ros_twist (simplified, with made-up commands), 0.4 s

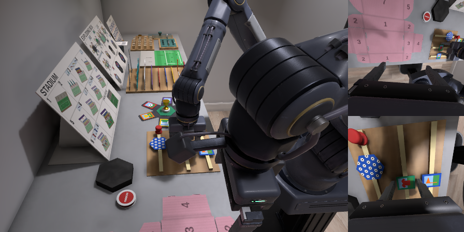R 406 25 26, 0 0 -100, -100 -2 0, 58. L 384 372 253, 0 -26 -96, 0 -96 26, 110. Base. Camera 491 612 567, -6 -82 -57, -100 7 1

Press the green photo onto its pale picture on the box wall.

right_twist: {linear: {x: 0.001, y: 0.000, z: -0.004}, angular: {x: -0.01, y: 0.00, z: 0.00}}
right_gripper: {position: 0.052}
left_twist: {linear: {x: 0.000, y: 0.000, z: 0.000}, angular: {x: 0.00, y: 0.00, z: 0.00}}
left_gripper: {position: 0.110}
cmd_vel: {linear: {x: 0.000, y: 0.000}, angular: {z: 0.000}}
